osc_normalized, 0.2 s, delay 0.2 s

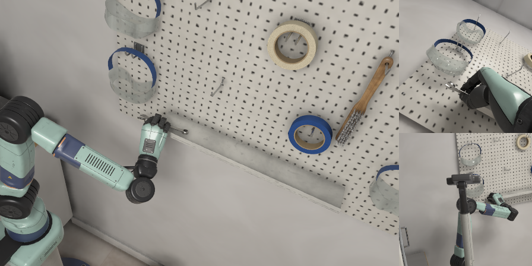R 336 -337 1263, 94 28 -21, 19 7 98, 0, tips 16 39 123, 21 51 126, 4 52 124, -14 51 122, -28 51 109. Camera -394 -735 2064, 67 22 -71, 43 -89 13

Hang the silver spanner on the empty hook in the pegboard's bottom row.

[-0.040, -0.004, 0.049, -0.114, -0.006, 0.000, 1.00, 0.000, 0.000, 0.000, 0.000, 0.000, 0.000, 0.000, 0.000, 0.000, 0.000, 0.000, 0.000, 0.000, 0.000, 0.000]
